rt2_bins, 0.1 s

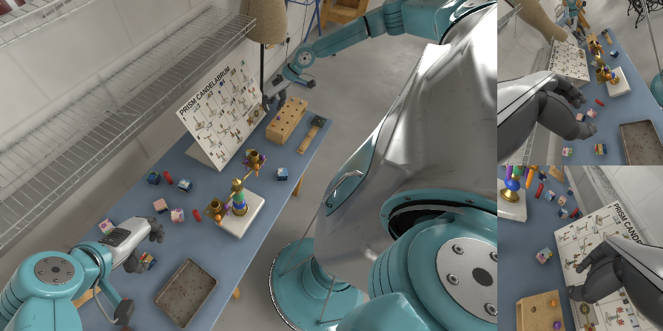R 458 -307 194, -1 0 -100, 72 70 -1, 17, tips 15 25 125, 15 70 126, 7 43 74. L 401 340 363, 0 0 -100, -33 94 0, 40, tips 15 -19 124, 24 -74 126, 6 -74 125. Base. Camera 145 347 875, 31 -46 -83, -85 -52 -3

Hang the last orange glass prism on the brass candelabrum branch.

0 130 119 115 127 128 127 209 128 128 128 128 128 128 128 128 128 128 128 128 128 128 128 149 128 128 128 128 128 128 128 128 128 128 128 128
